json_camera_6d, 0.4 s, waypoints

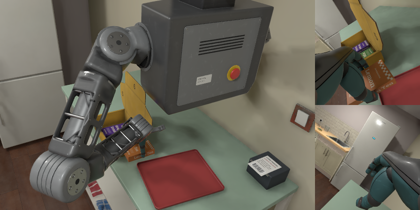R -175 -209 1147, -41 57 71, -58 -76 27, 66, tips 16 6 124, 21 87 125, 4 87 125, -13 87 122. L -73 177 1122, 9 81 59, 41 51 -76, 57, tips 14 -9 125, 21 -81 125, 4 -81 126, -12 -81 122. Base. Camera 865, 5 -84 -53
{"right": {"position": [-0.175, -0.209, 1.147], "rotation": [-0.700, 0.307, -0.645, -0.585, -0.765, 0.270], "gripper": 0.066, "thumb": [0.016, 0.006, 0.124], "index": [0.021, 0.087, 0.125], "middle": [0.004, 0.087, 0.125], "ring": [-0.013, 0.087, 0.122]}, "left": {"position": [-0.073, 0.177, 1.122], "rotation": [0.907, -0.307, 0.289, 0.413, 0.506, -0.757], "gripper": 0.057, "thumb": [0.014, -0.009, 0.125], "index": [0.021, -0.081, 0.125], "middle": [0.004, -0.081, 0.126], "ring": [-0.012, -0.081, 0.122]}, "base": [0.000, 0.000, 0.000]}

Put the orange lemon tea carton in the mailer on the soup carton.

{"right": {"position": [-0.175, -0.209, 1.148], "rotation": [-0.700, 0.308, -0.644, -0.585, -0.764, 0.270], "gripper": 0.066, "thumb": [0.016, 0.006, 0.124], "index": [0.021, 0.087, 0.125], "middle": [0.004, 0.087, 0.125], "ring": [-0.013, 0.088, 0.122]}, "left": {"position": [-0.127, 0.128, 1.193], "rotation": [0.892, -0.321, 0.317, 0.444, 0.499, -0.744], "gripper": 0.042, "thumb": [0.015, -0.013, 0.125], "index": [0.021, -0.079, 0.125], "middle": [0.004, -0.081, 0.126], "ring": [-0.012, -0.081, 0.122]}, "base": [0.000, 0.000, 0.000]}
